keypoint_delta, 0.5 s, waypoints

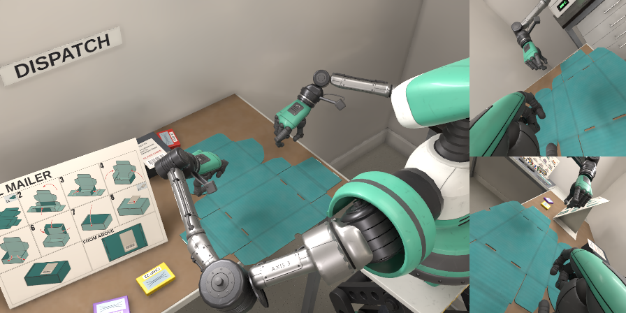R 173 1053 1157, -11 99 -9, -77 -14 -62, 26, tips 16 18 107, 16 75 108, 6 43 74, -10 40 66, -22 39 60. L -52 999 938, 2 99 17, -64 15 -76, 26, tips 16 -18 107, 16 -75 108, 6 -44 74, -10 -41 66, -21 -39 60. Base. Camera 1137, 1 69 72, 100 -1 0

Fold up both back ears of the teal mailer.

R486551506503500503496499498t500500500i500500500m500500500r500500499l500500500 L472601507494500508514499499t500500500i500500500m500500500r500500500l500500500 B500500500
